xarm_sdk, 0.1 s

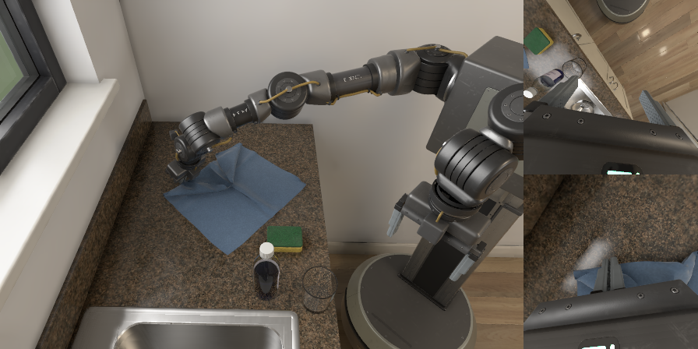R 606 -688 25, 4 -42 -91, -100 -9 0, 2. L 528 -4 307, 0 0 -100, 0 100 0, 110. Camera 974 50 850, -49 -50 -72, -72 69 1
right.set_servo_cartesian([606.0, -687.9, 24.6, 179.9, -25.1, -84.9])
right.set_gripper_position(18)
left.set_servo_cartesian([528.2, -3.7, 307.4, 180.0, 0.0, -180.0])
left.set_gripper_position(850)

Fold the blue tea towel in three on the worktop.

right.set_servo_cartesian([608.2, -681.6, 46.5, 179.8, -25.1, -84.8])
right.set_gripper_position(0)
left.set_servo_cartesian([527.6, -3.6, 307.8, 180.0, 0.0, -180.0])
